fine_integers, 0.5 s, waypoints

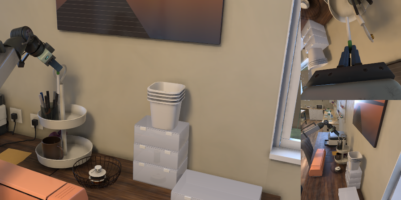R 606 732 1268, 61 42 -67, -34 91 25, 10. Camera 428 -778 1628, 35 88 -32, 93 -36 3
60571,73239,126788,-2966,23408,4757,998

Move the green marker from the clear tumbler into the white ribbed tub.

76905,63300,133273,-2923,24132,2888,33
